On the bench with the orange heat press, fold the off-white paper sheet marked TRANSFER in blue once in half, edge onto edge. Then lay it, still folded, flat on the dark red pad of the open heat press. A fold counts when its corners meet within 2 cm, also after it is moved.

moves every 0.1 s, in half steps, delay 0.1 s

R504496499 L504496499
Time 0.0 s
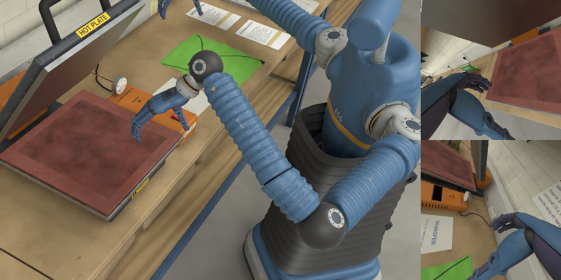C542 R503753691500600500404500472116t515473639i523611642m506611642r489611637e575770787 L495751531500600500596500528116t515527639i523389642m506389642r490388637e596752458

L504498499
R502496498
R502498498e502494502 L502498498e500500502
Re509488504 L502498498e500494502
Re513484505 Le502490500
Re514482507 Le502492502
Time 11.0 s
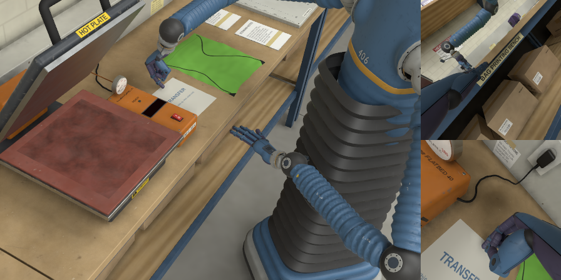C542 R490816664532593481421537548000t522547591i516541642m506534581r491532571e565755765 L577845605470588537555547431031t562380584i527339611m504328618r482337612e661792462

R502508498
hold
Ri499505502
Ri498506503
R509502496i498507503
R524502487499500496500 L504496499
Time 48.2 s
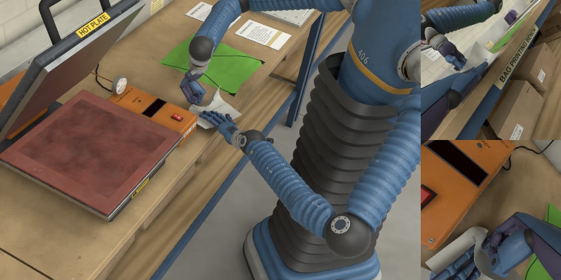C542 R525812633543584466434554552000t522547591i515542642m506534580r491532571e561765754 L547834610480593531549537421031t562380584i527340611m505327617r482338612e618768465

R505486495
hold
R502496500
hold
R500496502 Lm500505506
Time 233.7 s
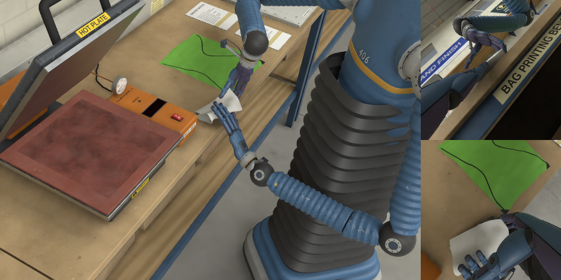C542 R546804638455571446524568569116t515473639i523611642m506611642r490611637e574766767 L542836622426537556517591462031t562380584i527340611m504328617r482337612e684832514

R507510492498500509500m496514498 L507494492490500484500
R505510493497498507500 L505494493492500483500
R505512495m496514498 L505494495493500485500t500499499
R503512495495496503500r499505500 L505492495491500486500
R504510497494494501500 L507494492490500484500
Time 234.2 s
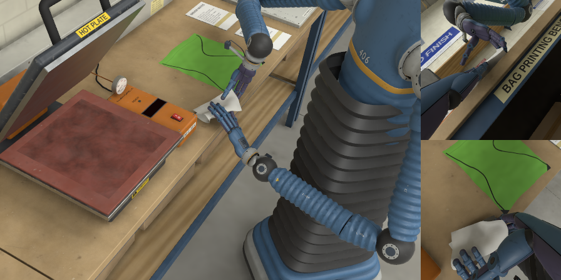C542 R547804638453571447519567572116t515473639i523611642m506610642r490610637e573766766 L543836621432551553529585456031t562380584i527340611m504328617r482337612e676825501

R503510495494494501500r499507500 L505494493493500485500
R503510495495496503500m496515498
R504510497495496503500r499508499
R504510497494494501500 Lt499500501
R504510497494494501500r499509499
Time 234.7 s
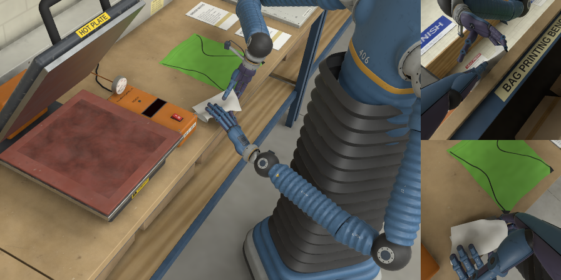C542 R548804638456571444516567572116t515473639i523611642m506611642r490609638e574765767 L544836620436559550536580452031t563380583i527339611m504328617r482337612e671822495

R504512497495494503500r499510498 L502498498
Lt499500500
R504512497496494501500m497515498r499511498
Rr499512497 Lt499500500
hold
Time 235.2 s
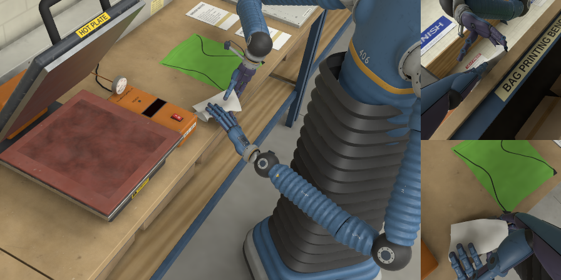C542 R548804637459571442512567573116t515473639i523611642m506611642r489609639e574764768 L544836619436559550536580452031t562380584i527340611m504328617r482337612e671822495

R502510498495498503500r499513497 L502496500
hold
Rr499514496
Rm498514498r500514496
hold
Rr500514496
Rm499514498r500515496
Lt500499499
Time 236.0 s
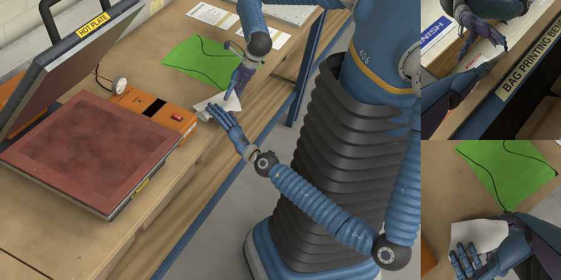C542 R548804637460570441511567573116t515473639i523611642m505612642r489610638e574764768 L544836619436559550536580452031t562380584i527340611m504328617r482337612e671822495

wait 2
Rr499515496
Rm499513499r499516495
Lt500500501
hold
Li500499500
Rr499516496
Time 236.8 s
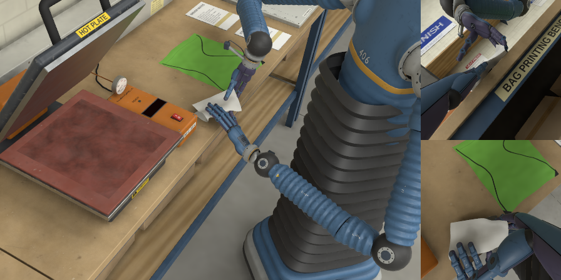C542 R548804637460570441511567573116t515473639i523611642m506612642r490611637e574764768 L544836619436559550536580452031t562379584i527340611m504328617r482337612e671822495

Rm499512499
Lt500501500i500501501
hold
Li500501500
Rr498516496
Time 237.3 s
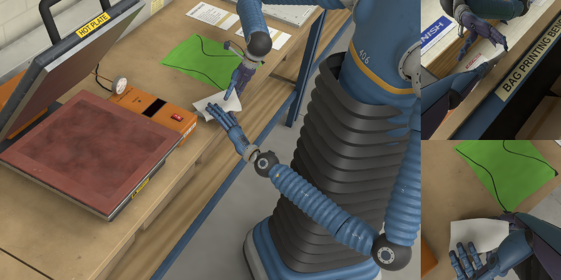C542 R548804637460570441511567573116t515473639i523611642m506612642r490611637e574764768 L544836619436559550536580452032t562380584i527339611m504328617r482337612e671822495

hold
Lt500499500
Rm499511500
Rr498517496
hold
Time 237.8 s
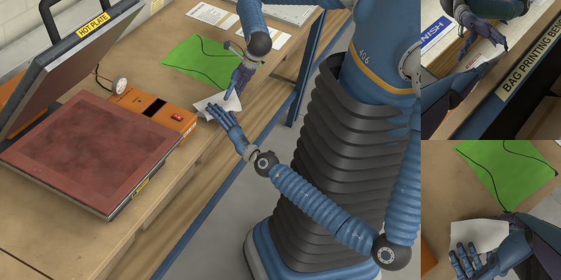C542 R548804637460570441511567573116t515473639i523611642m506612642r490611637e574764768 L544835619436559550536580452031t562380584i527339611m504328617r482337612e671822495

hold
hold
hold
Rm500510499r497517496
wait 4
Rr497517495
hold
Rm500509499
Rr497518495
Lt500501500
Rr496518495 Lt501501500
hold
hold
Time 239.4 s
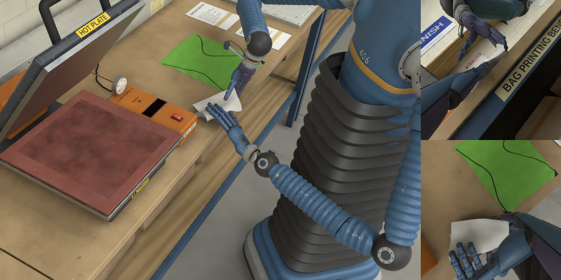C542 R548804637460571441511567573116t515473639i523611642m506612642r490611637e574764768 L544836619436559550536580452032t562380584i527339611m504328617r482337612e671822495

hold
hold
Rm500508499
hold
Lt500499499
Rr496519495
Rm501508499
hold
hold
Lt499500501
Rm501507499r495519495
hold
hold
Rr495519494
hold
Rr495520494
hold
Rm501506499
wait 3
Rm501506500 Lt500501500
Rr494520495
Rm501505500
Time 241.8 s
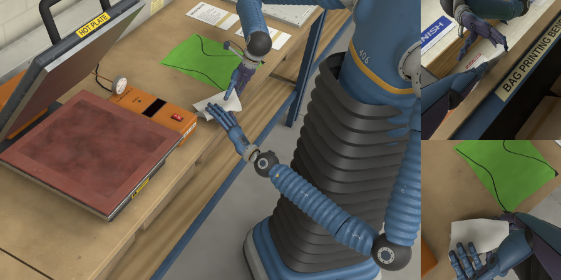C542 R548804637461571441511567573116t515473639i523611642m506612642r490611637e574764768 L544836619436559550536580452032t562380584i527339611m504328617r482337612e671822495

hold
Lt500499500
Rr494521495 L502498500500500502500
R502512500495502503500 L502496500507500513500
R500512500 L504496497513500524500
R500512500496502501500 L509498496514500526500
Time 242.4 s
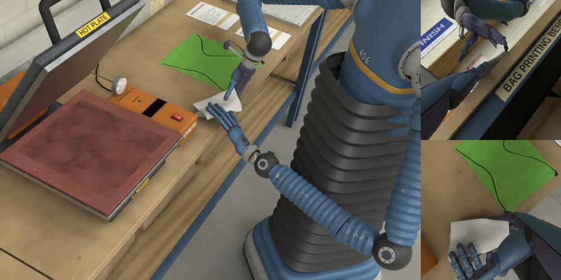C542 R548804637460570441512568573116t515473639i523611642m506612642r490611637e574763769 L544835619433553552531584455031t562380584i527339611m504328617r482337612e678826502

R498512498496504501500m501505500r494521494 L512498491511500522500
L518496488
R500512498495502503500m501504500 L521496485502500502500
R498512498495502503500r494522494 L523494483499500496500
R498512500495504503500 L523494483
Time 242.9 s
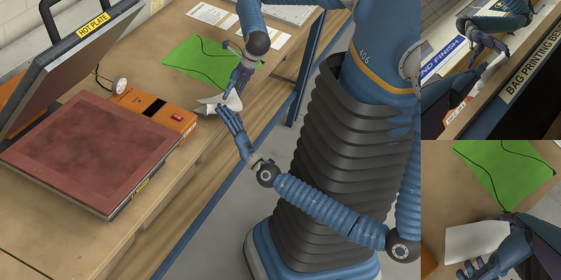C542 R547804638460571442515568572116t515473639i523611642m506611642r489611638e574764768 L547834617428541556521589460031t562380584i527339611m504328617r482337612e688828506

Rr495522493 L525494481497500496500
R498510498495502503500 L523494483497500496500
R498510498495502503500m502504499 L523494483497500496500
L523494483499500496500
R498512500496502503500r497521494 L525494483499500496500
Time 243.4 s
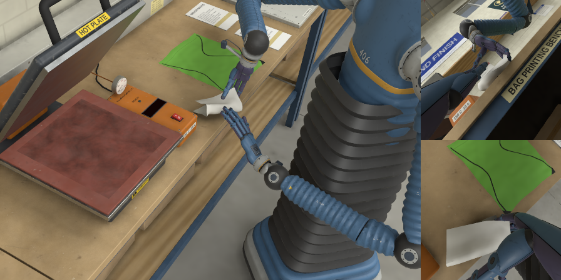C542 R547804638459571442518568571116t515473639i523611642m507612642r488612637e574763768 L553833612429545554524588458031t562380584i527339611m504328617r482337612e692825499

R498510500496504503500 L521494483497500496500
Rm500503500r498521494 L512496491
Rm500502500 L505498497
Rm499502500r499521494
Rm499501500
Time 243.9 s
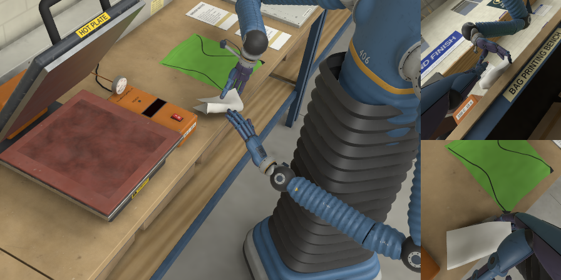C542 R546804638459571443520568571116t515473639i523611642m507612642r488612637e574764768 L557833610430547554526587457031t562380584i527339611m504328617r482337612e694823496

Rr500521494
hold
Rm498501500r501521494
Rm498500500
Rr501520494
hold
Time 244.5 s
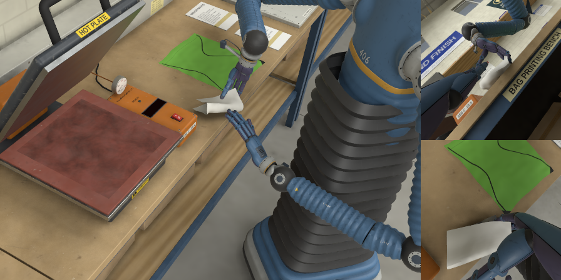C542 R546804638459571443520568571116t515473639i523611642m506612642r488612637e574764768 L557833610430547554526587457031t562380584i527339611m504328617r482337612e694823496

Rr501520494
hold
Rm499500500r502520494
hold
hold
hold
Rm499500501
hold
hold
Rr502520495
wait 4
Rm500500499
hold
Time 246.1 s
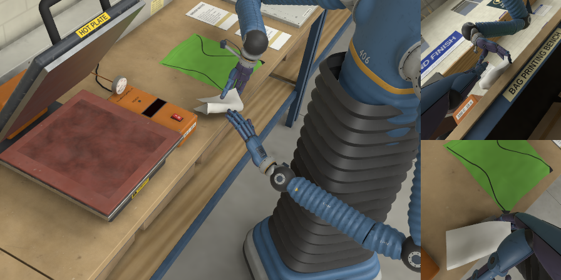C542 R547804638459572443520568571116t515473639i523611642m505611643r490612638e574764768 L557833610430547554526587457031t562380584i527339611m504328617r482337612e694823496

Rr501519494
hold
Rm501501500
hold
hold
hold
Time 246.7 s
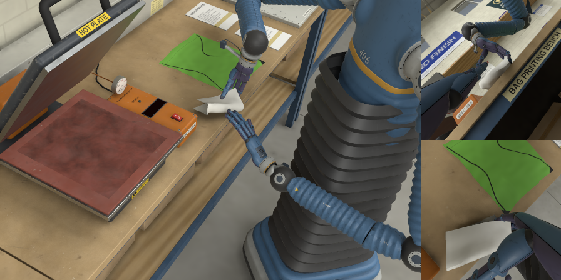C542 R547804638459571443520568571116t515473639i523611642m506611642r489612637e574764768 L557833610430547554526587457031t562380584i527339611m504328617r482337612e694823496

hold
hold
hold
hold
hold
hold
hold
hold
hold
hold
hold
Rm500501501
hold
Rr500519495
hold
hold
Rm500501500
hold
hold
hold
hold
hold
Rm500501499
hold
Rr501518495
hold
hold
Rm500500501
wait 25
Rm500499500
hold
hold
Rm500501500
Rm500501500
hold
hold
hold
hold
hold
hold
hold
R490510502
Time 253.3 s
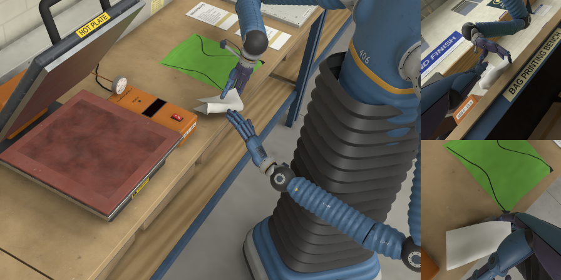C542 R547804638459571443520568571116t515473639i523611642m506611642r490612637e574764768 L557833610430547554526587457031t562380584i527339611m504328617r482337612e694823496

R481508506
R475508509
R477510509
R477510509
R477510509r502518496
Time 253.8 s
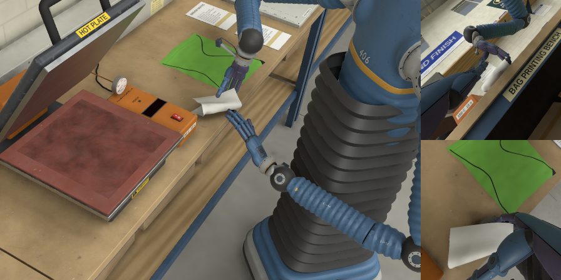C542 R542804640460572443521568571116t515473639i523611642m506611642r489612637e575761770 L557833610430547554526587457031t562380584i527339611m504328617r482337612e694823496

R475508509
R477508509
R485510505r502517496
hold
hold
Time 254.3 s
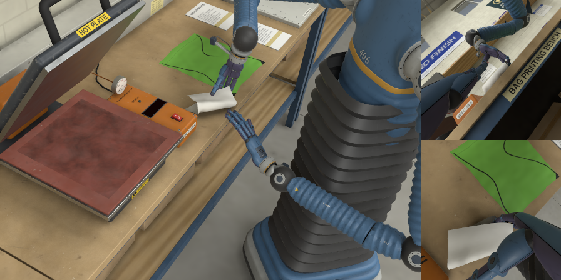C542 R538804642460572443521568571116t515473639i523611642m506611642r489612638e575760772 L557833610430547554526587457031t562380584i527339611m504328617r482337612e694823496

Rr503517495
hold
hold
hold
hold
Rr501517496
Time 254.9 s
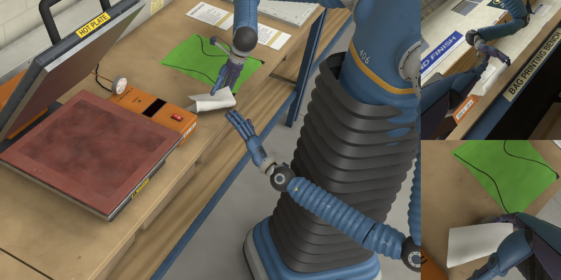C542 R538804642459572443520567571116t515473639i523611642m506611642r491612637e575760772 L557833610430547554526587457031t562380584i527339611m504328617r482337612e694823496

hold
Rr499516496
hold
Rr498516496
Rr497516497
hold
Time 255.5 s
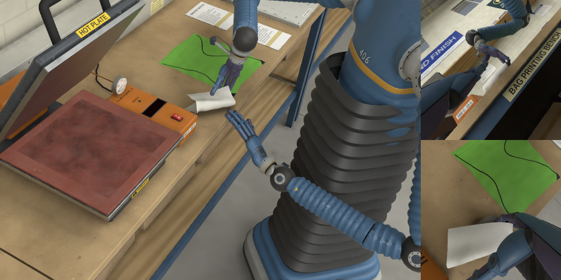C542 R538804642459572444520567571116t515473639i523611642m506611642r492612637e575760772 L557833610430547554526587457031t562380584i527339611m504328617r482337612e694823496

Rr496516497
hold
Rr496515496
hold
Rr496515496
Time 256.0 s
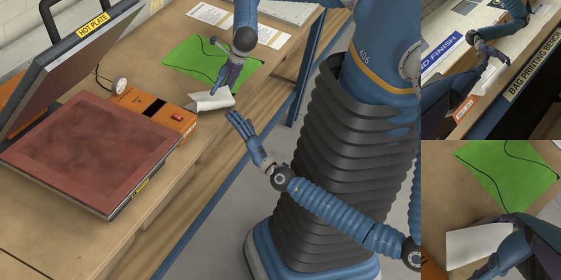C542 R538804642459572444520567571116t515473639i523611642m506611642r491612637e575760772 L557833610430547554526587457031t562380584i527339611m504328617r482337612e694823496

Rr495515497
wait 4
Rr495515497
Rm501501500
hold
Rr495514497
Rm500501500
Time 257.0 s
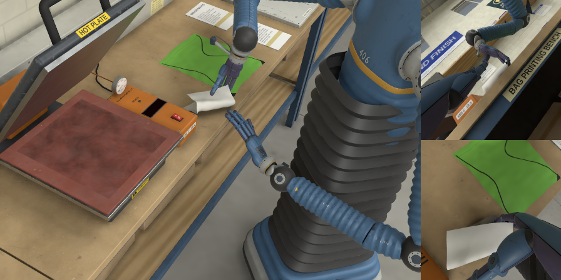C542 R538804643459572444519567572116t515473639i523611642m506611642r490612637e575760772 L557833610430547554526587457031t562380584i527339611m504328617r482337612e694823496

hold
hold
hold
hold
hold
hold
Rr495514498
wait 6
R501504496r494514497
R504500497m499501499
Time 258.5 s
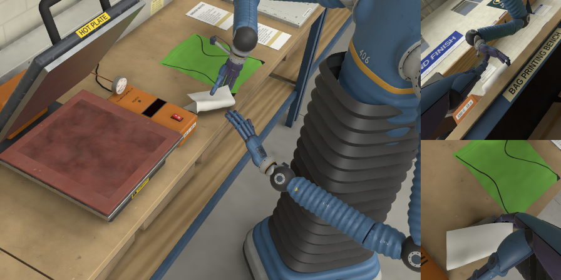C542 R537804643459572444519567572116t515473639i523611642m506611642r489613638e575759772 L557833610430547554526587457031t562380584i527339611m504328617r482337612e694823496

R504496501
R509492504r496512496
R510494510498500502500m500499500
R512496516502502500500m501499501r499509497
R512498518504502499500r500505499
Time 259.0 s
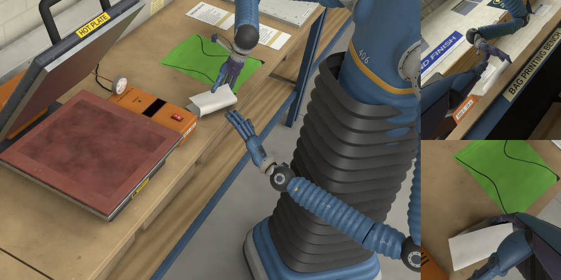C542 R538802644458571443519568571116t515473639i523611642m505611641r485620636e576758773 L557833610430547554526587457031t562380584i527339611m504328617r482337612e694823496

R512498516
R512498516504500499500r501499500
R512498518r502497500
R510496518506502499500r503495501
R510492520507502496500r503493501
